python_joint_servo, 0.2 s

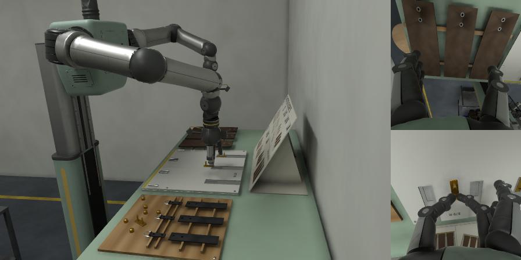R joints 79 23 -101 87 -70 -4 63, 517 -76 57, -5 9 -99, 1 100 9, 0, tips 0 -9 144, 23 79 144, 0 8 146, -23 84 143. L joints 112 67 -129 111 -70 2 -138, 444 399 145, -1 0 -100, 1 -100 0, 126, tips 0 76 145, 23 -74 147, 0 -74 147, -23 -74 147. Torso joints 857. Base. Camera 718 -1165 505, -22 94 -28, 98 21 -6
right.servo_j([1.387, 0.400, -1.766, 1.517, -1.230, -0.074, 1.108])
right.gripper.move(0.000)
right.move_thumb(0.000, -0.009, 0.144)
right.move_index(0.023, 0.079, 0.144)
right.move_middle(0.000, 0.008, 0.146)
right.move_ring(-0.023, 0.084, 0.143)
left.servo_j([1.958, 1.175, -2.255, 1.946, -1.219, 0.027, -2.410])
left.gripper.move(0.126)
left.move_thumb(0.000, 0.076, 0.145)
left.move_index(0.023, -0.074, 0.147)
left.move_middle(0.000, -0.074, 0.147)
left.move_ring(-0.023, -0.074, 0.147)
torso.move(0.857)
base.move(0.000, 0.000, 0.000)

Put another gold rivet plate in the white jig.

right.servo_j([1.374, 0.267, -1.758, 1.372, -1.230, -0.058, 1.105])
right.move_thumb(0.000, 0.002, 0.139)
right.move_index(0.023, 0.078, 0.145)
right.move_middle(0.000, -0.011, 0.137)
right.move_ring(-0.023, 0.089, 0.140)
left.servo_j([1.958, 1.175, -2.255, 1.947, -1.219, 0.027, -2.410])
